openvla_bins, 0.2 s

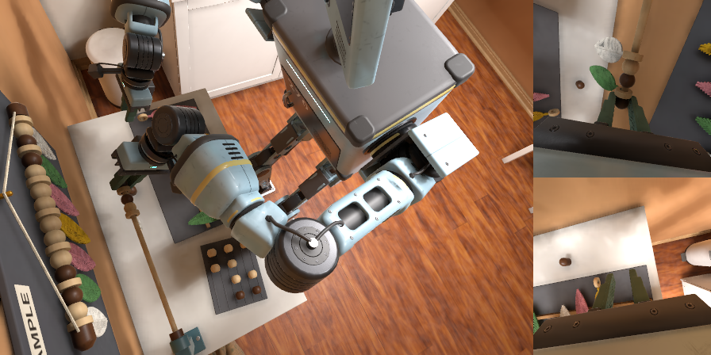R -364 -172 870, -47 47 75, -44 -86 27, 26. L -303 12 699, -70 50 51, -57 3 -82, 23. Base. Camera 919, 19 -36 -92

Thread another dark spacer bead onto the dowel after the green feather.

128 128 128 128 128 128 60 130 131 128 128 128 128 0 128 128 128
